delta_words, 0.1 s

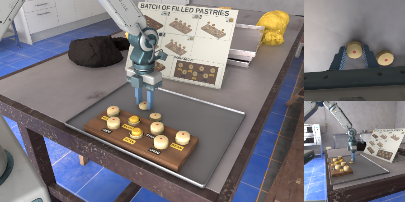R -26 456 737, 0 100 0, 78 0 -62, 36. Base. Camera 477, 0 52 85, 100 0 0

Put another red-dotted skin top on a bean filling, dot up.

R left 3 up 24 near 8 tipaway 0 close 1 B500500500
